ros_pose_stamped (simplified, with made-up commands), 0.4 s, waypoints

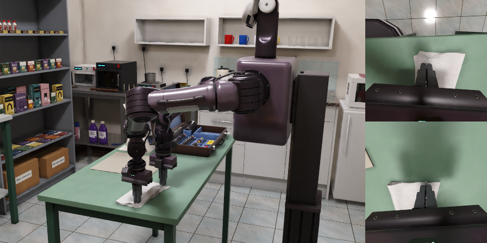R 470 -93 21, 0 0 -100, -100 7 0, 2. L 492 98 19, -1 0 -100, 100 -7 -1, 2. Base. Camera -143 1285 650, 35 -91 -23, -93 -36 2
right_pose: {position: {x: 0.4700, y: -0.0934, z: 0.0214}, orientation: {x: -0.682, y: 0.731, z: -0.001, w: 0.001}}
right_gripper: {position: 0.0018}
left_pose: {position: {x: 0.4925, y: 0.0979, z: 0.0191}, orientation: {x: -0.733, y: -0.681, z: 0.002, w: 0.002}}
left_gripper: {position: 0.0017}
base: {forward: 0.0000, left: 0.0000, turn_left: 0.000}

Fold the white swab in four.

right_pose: {position: {x: 0.4747, y: -0.0916, z: 0.0564}, orientation: {x: -0.684, y: 0.730, z: 0.000, w: 0.002}}
right_gripper: {position: 0.0019}
left_pose: {position: {x: 0.4925, y: 0.0979, z: 0.0591}, orientation: {x: -0.735, y: -0.678, z: 0.000, w: 0.000}}
left_gripper: {position: 0.0000}
base: {forward: -0.0003, left: 0.0006, turn_left: 0.000}
